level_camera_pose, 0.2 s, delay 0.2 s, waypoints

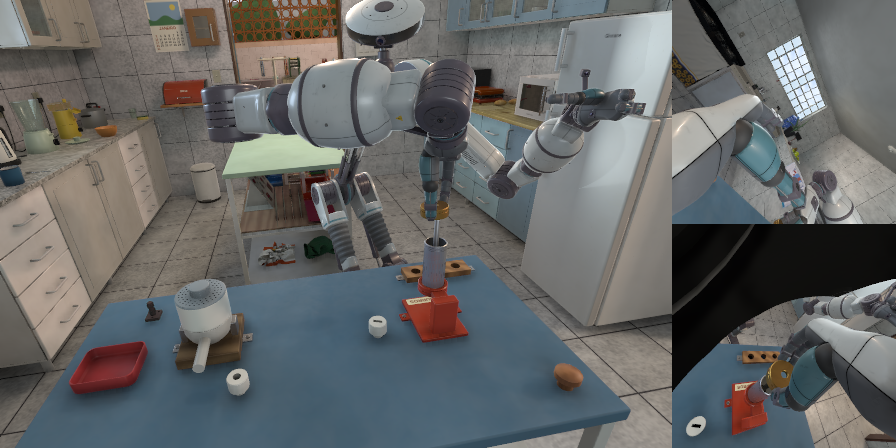R 187 297 684, 0 100 0, 41 0 91, 48, tips 22 24 153, 34 92 155, 9 92 154. L 532 126 816, -86 -17 -49, -50 8 86, 119, tips 21 14 152, 30 -130 154, 6 -130 154. Camera 1388, -2 44 90, 100 5 0
R547574421500600500541500591048t500500500i500500500m500500500 L633532454414483451450508586119t500500500i500500500m500500500

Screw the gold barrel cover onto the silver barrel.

R549576423500600501535499594034t502525494i498487498m500486496 L633531454414484451450508586119
